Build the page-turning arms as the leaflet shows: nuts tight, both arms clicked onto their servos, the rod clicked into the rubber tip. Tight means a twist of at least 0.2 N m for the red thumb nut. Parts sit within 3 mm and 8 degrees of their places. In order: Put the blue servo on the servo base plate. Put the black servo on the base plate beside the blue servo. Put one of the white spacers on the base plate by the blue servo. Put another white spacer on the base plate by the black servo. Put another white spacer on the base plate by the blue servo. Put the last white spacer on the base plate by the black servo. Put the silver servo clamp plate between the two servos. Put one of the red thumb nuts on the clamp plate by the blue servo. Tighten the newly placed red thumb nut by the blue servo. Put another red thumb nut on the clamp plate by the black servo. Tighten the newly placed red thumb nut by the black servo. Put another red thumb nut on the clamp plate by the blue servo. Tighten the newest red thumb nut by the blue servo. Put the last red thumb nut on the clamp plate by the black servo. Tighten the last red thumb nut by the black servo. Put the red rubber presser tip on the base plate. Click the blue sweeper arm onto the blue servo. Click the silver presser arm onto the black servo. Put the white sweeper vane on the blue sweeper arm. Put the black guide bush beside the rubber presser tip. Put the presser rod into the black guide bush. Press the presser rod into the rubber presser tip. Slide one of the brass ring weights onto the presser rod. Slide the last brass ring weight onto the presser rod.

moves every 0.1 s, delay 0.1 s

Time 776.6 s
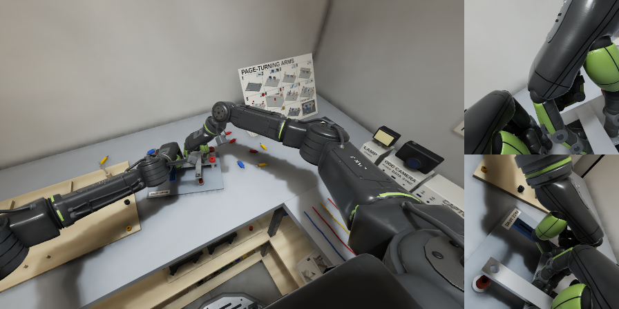C545 R466623370499600500401499489016t515531625i524562626m507562626r490541566l478539560e552570334 L449624372511592538523535409000t521456581i517452625m506457574r490460567l478461560e400572274 E477546

Rt501513496i499494498m499494497r500500498l501501498
R500501500t502525490i498488495m499489494r500500497
Rt503532485i497484493m499485492l501500497
Rt503530486r500500497l501500497
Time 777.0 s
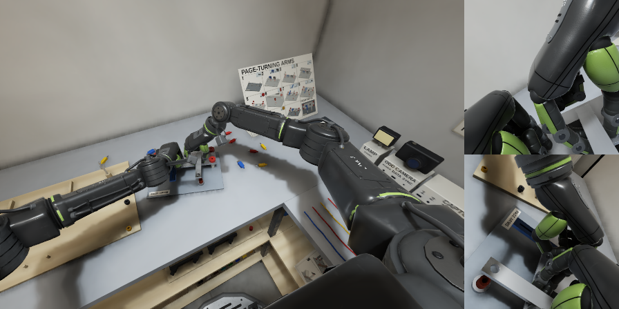C545 R466623370499600500401499489012t516533624i524561625m506561625r490541565l479539558e552570334 L449624372510592538523535409000t521456581i517452625m506457574r490460567l478461560e400572274 E477546

Rt503530487i497483494m499484493r500500497
Rr500500497l500500498
Ri498484494r500500497l500500498 Li500498501
hold
